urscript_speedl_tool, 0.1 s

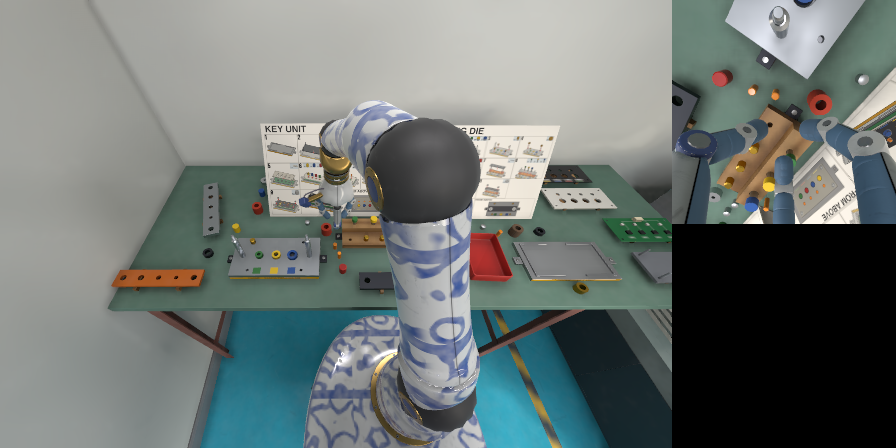R -1 554 454, -1 100 -1, -7 1 100, 33, tips 0 -25 147, 21 12 147, -22 12 146. Base. Camera 687, 0 79 61, 100 0 0

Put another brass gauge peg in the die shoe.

speedl(in_tool([-0.210, -0.001, 0.059, 0.00, -0.05, 0.08]), a=5)
rq_move(195)
set_thumb([0.000, 0.000, 0.000])
set_index([0.000, 0.000, 0.000])
set_middle([0.000, 0.000, 0.000])
set_base([0.000, 0.000, 0.00])
